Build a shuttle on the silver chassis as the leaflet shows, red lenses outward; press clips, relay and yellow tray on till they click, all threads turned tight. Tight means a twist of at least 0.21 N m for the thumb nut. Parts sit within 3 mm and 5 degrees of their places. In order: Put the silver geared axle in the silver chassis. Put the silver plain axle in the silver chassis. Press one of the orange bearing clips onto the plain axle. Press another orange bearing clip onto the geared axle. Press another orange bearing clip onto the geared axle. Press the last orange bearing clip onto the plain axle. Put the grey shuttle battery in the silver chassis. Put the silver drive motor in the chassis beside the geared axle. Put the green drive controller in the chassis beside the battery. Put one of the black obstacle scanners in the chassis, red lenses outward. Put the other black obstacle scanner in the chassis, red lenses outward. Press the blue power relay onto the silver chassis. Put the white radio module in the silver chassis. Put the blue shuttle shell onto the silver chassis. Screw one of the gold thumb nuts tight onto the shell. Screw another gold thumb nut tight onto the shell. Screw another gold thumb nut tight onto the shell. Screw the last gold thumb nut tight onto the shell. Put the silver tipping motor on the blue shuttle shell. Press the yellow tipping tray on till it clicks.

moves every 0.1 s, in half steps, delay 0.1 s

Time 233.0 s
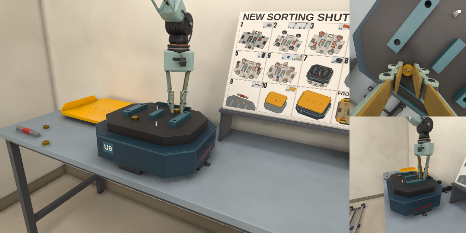C520 R503579498500600500400500499026e454428414

R500500500500582500500
R500500500500582500500
R500500500500582500500
R500500500500582500500
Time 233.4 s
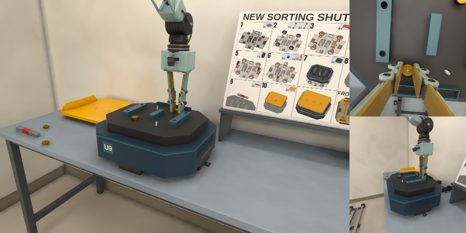C520 R503579498500600500418500557026e454428414

R500500500500582500500
R500500500500582500500
R500500500500582500500
R500500500500582500500
